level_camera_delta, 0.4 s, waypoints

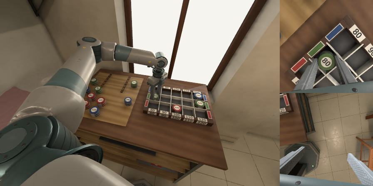R 517 296 67, 0 100 0, 82 0 -57, 128. L 105 527 527, 0 100 0, 74 0 67, 50. Base. Head 35 43. Camera 579, 0 69 72, 100 0 0

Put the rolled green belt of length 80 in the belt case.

R500500500500500500500 L500500501500500500515 B500500500
